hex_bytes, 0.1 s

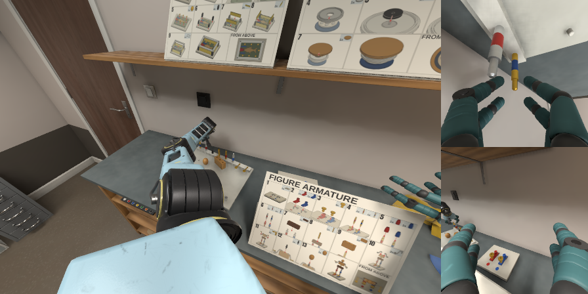R 514 318 244, -10 8 99, 100 0 10, 112, tips 19 -66 131, 19 66 131, -19 66 131, -19 -66 131. L -143 558 786, -35 77 53, -83 0 -56, 28, tips 19 21 131, 19 -23 131, -19 -24 131, -19 23 131. Base. Head 72 38. Camera 655, 0 62 78, 100 0 0

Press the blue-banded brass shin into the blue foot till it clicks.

800800800800800800000800800800800800800800800800800800800814803805800800800D5E8007E88008008138008008108008007EC800800800800800800
